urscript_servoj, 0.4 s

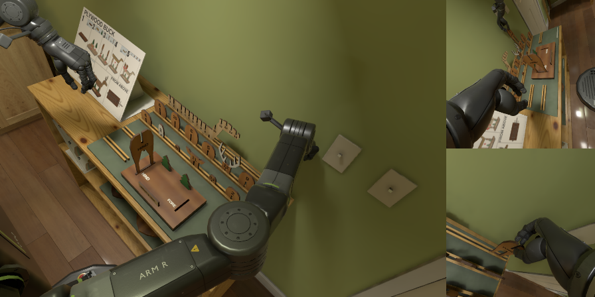R joints 96 22 -104 41 89 -51 23, 720 -245 1070, 0 0 -100, 100 -1 0, 14, tips 15 32 125, 23 61 126, 6 61 126, -10 40 66, -21 39 60. L joints 89 83 -72 115 111 -71 -22, 374 312 1153, 0 0 -100, -58 82 0, 14, tips 15 -32 124, 23 -61 126, 7 -62 126, -10 -40 66, -22 -39 60. Torso joints 377. Base. Camera 145 -382 1703, 54 36 -76, 68 -72 14
servoj([1.6684, 0.3926, -1.8207, 0.7091, 1.5566, -0.8920, 0.4016]) # right
rq_move(217) # right
set_thumb([0.015, 0.032, 0.125]) # right
set_index([0.023, 0.061, 0.126]) # right
set_middle([0.006, 0.061, 0.126]) # right
set_ring([-0.010, 0.040, 0.066]) # right
set_little([-0.021, 0.039, 0.060]) # right
servoj([1.5601, 1.4449, -1.2522, 2.0027, 1.9399, -1.2477, -0.3880]) # left
rq_move(217) # left
set_thumb([0.015, -0.032, 0.124]) # left
set_index([0.023, -0.061, 0.126]) # left
set_middle([0.007, -0.062, 0.126]) # left
set_ring([-0.010, -0.040, 0.066]) # left
set_little([-0.022, -0.039, 0.060]) # left
set_torso([0.377])
set_base([0.000, 0.000, 0.0000])

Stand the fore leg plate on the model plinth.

servoj([1.6632, 0.3942, -1.8206, 0.7116, 1.5525, -0.8865, 0.4048]) # right
rq_move(237) # right
set_thumb([0.015, 0.037, 0.125]) # right
set_index([0.023, 0.057, 0.126]) # right
set_middle([0.006, 0.057, 0.126]) # right
set_ring([-0.010, 0.041, 0.066]) # right
rq_move(216) # left
set_thumb([0.015, -0.031, 0.124]) # left
set_ring([-0.010, -0.040, 0.065]) # left
set_little([-0.021, -0.039, 0.059]) # left
